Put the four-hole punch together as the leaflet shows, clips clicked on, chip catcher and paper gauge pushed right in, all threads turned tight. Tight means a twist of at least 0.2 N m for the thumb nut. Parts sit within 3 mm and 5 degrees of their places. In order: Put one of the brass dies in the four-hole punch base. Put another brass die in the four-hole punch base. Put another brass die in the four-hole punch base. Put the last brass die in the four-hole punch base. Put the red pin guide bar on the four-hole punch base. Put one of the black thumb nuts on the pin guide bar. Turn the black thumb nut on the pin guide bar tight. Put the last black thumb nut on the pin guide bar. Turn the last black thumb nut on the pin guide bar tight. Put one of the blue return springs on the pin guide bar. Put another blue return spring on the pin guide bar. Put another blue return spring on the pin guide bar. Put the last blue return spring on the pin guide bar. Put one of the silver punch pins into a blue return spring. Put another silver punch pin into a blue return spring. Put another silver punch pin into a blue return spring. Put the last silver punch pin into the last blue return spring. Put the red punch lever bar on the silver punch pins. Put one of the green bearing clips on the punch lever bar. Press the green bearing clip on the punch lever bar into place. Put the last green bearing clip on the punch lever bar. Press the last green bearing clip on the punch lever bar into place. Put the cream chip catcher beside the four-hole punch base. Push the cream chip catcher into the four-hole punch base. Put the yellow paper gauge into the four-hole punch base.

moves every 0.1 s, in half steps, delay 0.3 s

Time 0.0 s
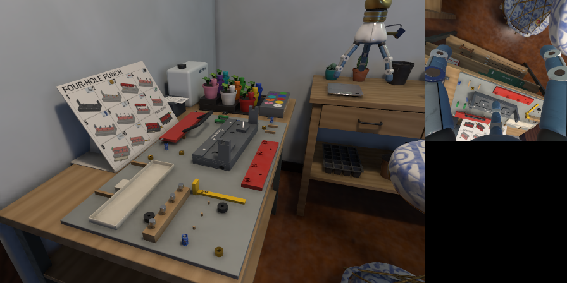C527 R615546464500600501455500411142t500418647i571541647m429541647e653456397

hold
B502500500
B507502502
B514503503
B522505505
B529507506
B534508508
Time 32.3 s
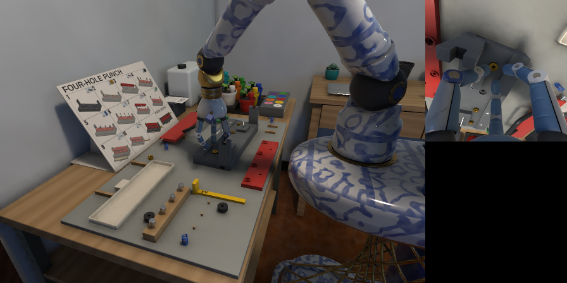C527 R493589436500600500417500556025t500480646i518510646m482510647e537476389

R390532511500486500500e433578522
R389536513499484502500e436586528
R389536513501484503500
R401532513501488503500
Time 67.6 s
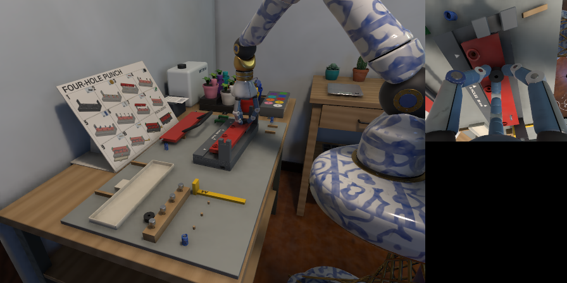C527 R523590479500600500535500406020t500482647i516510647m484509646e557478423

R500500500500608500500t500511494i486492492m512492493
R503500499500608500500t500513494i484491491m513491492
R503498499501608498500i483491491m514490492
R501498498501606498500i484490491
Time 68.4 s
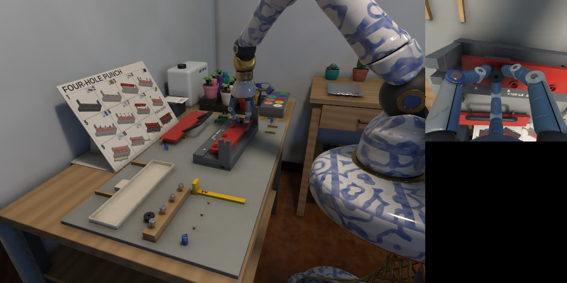C527 R524590479500600500415500447019t500483646i515509646m484509646e550480418

R501498498501608498500e470516476
R501498498501606498500
R501498498500608500500t500513494i486489492
R501498498500608500500
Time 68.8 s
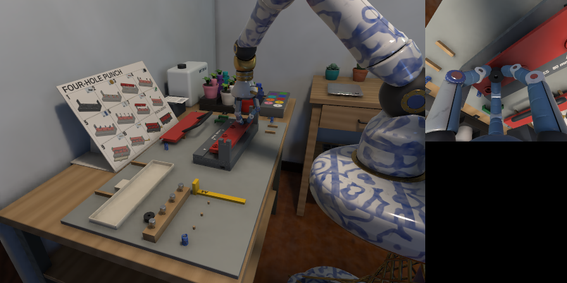C527 R523590479501600500403501522019t500483646i515509646m484509646e545483414

R501498498501606498500e472520477
R499498497501606498500
R499498497501606498500
R499498497500608500500e474526481
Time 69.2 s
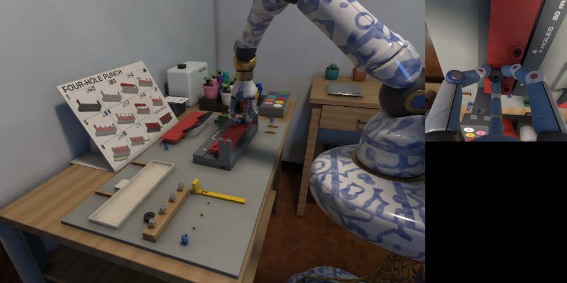C527 R524590479500600500439500579019t500483646i515509646m484509646e541485411

R499498497500608500500
R498498499501606498500
R498498499501608498500
R498498499501606498500e476528482
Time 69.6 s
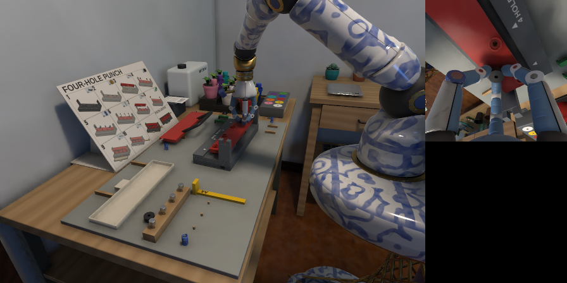C527 R524590478500600500511500599019t500483646i515509647m485510646e535490407

R498498499500606500500i485489491m514488491
R498498499500606500500
R500498500501606498500e480530486
R500498500501606498500
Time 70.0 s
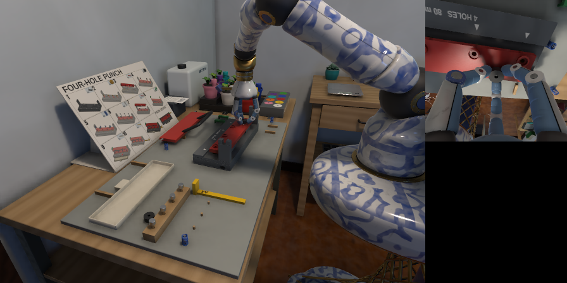C527 R523590478501600500584500555019t500483646i515509647m485510646e529497403

R499498502501606498500
R499498502500610500500e483530490
R500496500502600501500
R500498500500564500500
